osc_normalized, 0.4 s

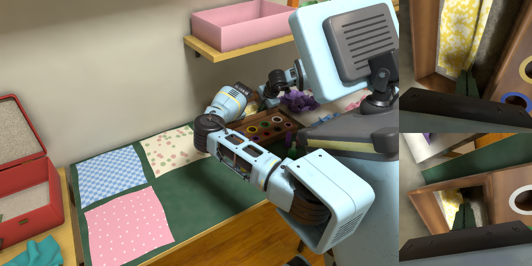R 671 -89 47, 41 0 -91, -91 0 -41, 2. L 672 92 48, 41 -1 -91, -91 0 -41, 2. Base. Camera -147 616 762, 71 -32 -63, -46 -89 -7

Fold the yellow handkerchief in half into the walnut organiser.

[-0.052, 0.004, 0.006, -0.001, 0.177, -0.013, 1.00, -0.060, 0.000, 0.010, -0.004, 0.164, -0.001, 1.00, 0.000, 0.000, 0.000]
